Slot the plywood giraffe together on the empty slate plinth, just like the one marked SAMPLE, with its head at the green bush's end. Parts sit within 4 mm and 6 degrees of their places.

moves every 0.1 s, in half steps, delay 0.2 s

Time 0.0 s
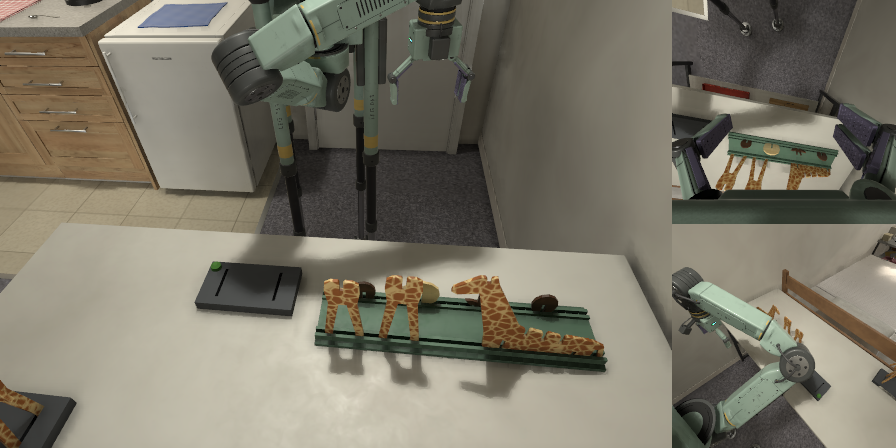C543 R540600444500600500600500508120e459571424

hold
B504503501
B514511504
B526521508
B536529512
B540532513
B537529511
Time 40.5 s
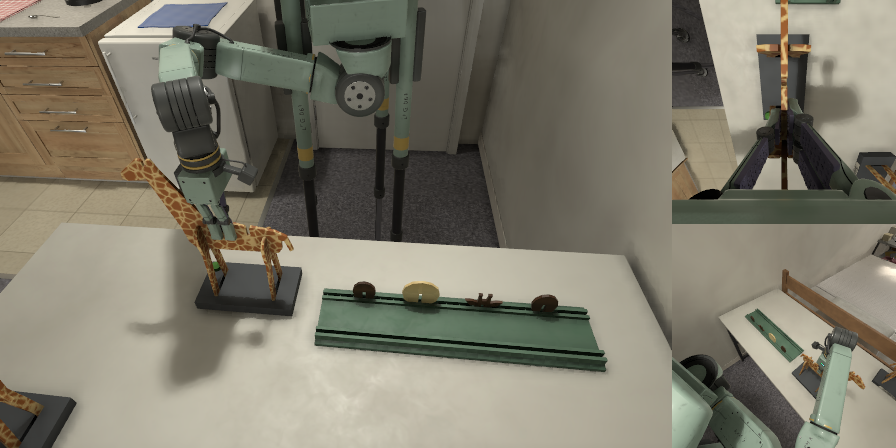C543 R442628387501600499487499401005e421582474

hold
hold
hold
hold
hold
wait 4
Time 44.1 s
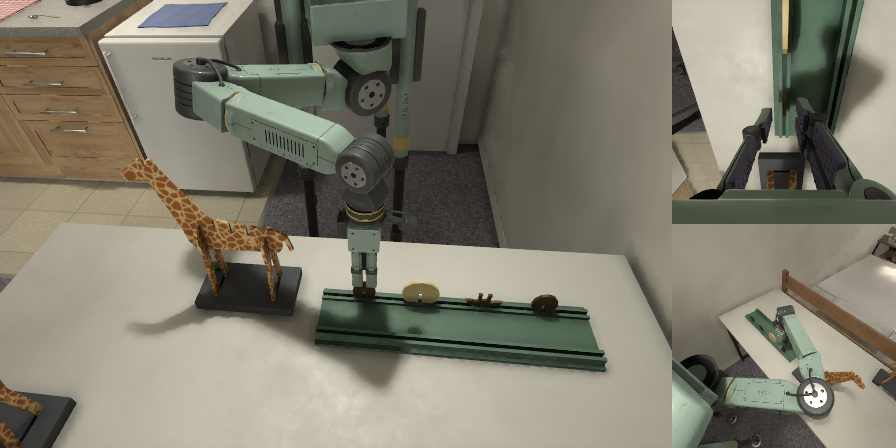C543 R506650378500600500488500401030e434583432

R498512499
R496524498502500501488
R497526496
R499518497
R500512500
R500508500
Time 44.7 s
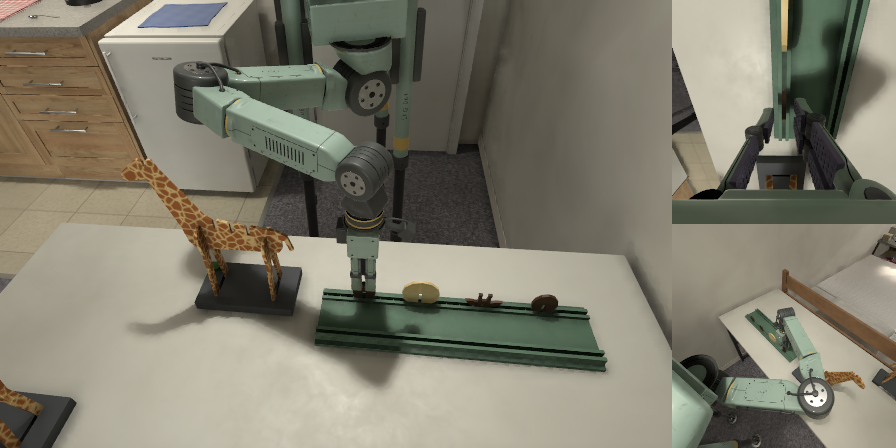C543 R506654377500600500488500401022e434584431

R500504500
hold
R500500500500500500482
hold
hold
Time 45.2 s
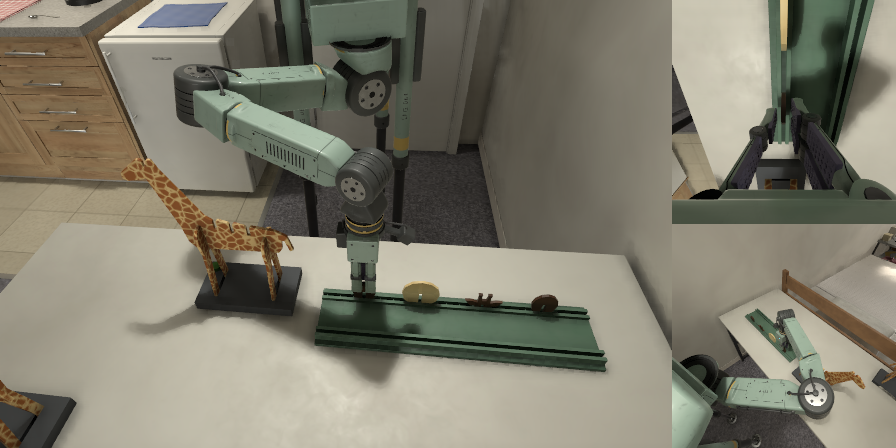C543 R506656377500600500488500401018e433585431

hold
hold
hold
hold
hold
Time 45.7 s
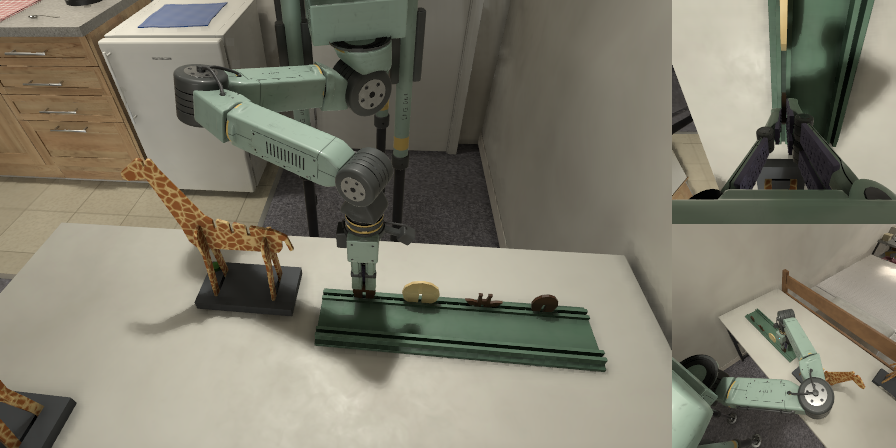C543 R506656377500600500488500401005e433585431

R500480500500502500500
R499460502500506500500
R493446501500516500500
R487440503500526500500
R478434504500532500500
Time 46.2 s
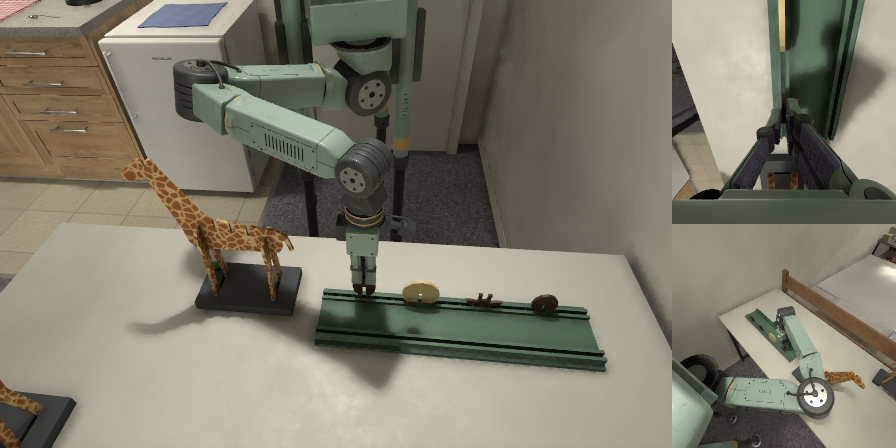C543 R505650378500600500484500401005e434583432

R467430504500538500500
R457432505500538500500
R453436505503538499500e486488538
R449438508502538501500e480506535
R447444507502538501500
